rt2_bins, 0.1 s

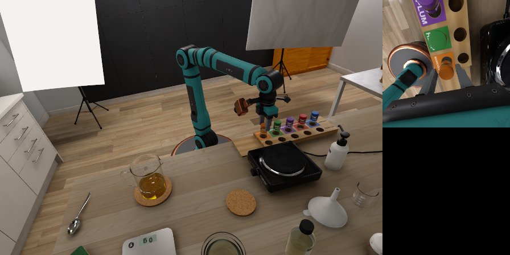R 485 171 996, 0 0 -100, 100 -6 0, 44. Base. Camera 1166 -327 1603, -79 17 -59, 28 95 -12

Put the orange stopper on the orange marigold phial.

0 128 128 130 128 128 128 152 128 128 128
